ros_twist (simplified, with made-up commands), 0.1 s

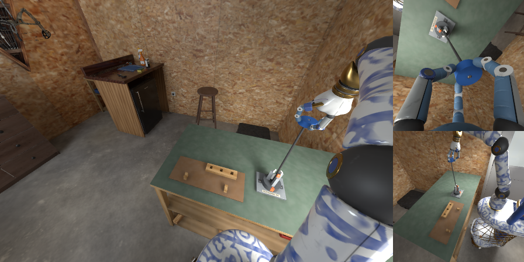R 543 -101 1257, 26 1 -97, 97 1 26, 46, tips 0 -14 147, 35 20 147, -34 20 147. Base. Camera 20 179 1558, 72 25 -64, 33 -94 0

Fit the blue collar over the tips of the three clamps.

twist: {linear: {x: -0.011, y: 0.001, z: -0.079}, angular: {x: 0.00, y: 0.00, z: 0.00}}
gripper: {position: 0.031}
thumb: {thumb_x: 0.000, thumb_y: 0.000, thumb_z: 0.000}
index: {index_x: 0.000, index_y: 0.000, index_z: 0.000}
middle: {middle_x: 0.000, middle_y: 0.000, middle_z: 0.000}
cmd_vel: {linear: {x: 0.000, y: 0.000}, angular: {z: 0.00}}
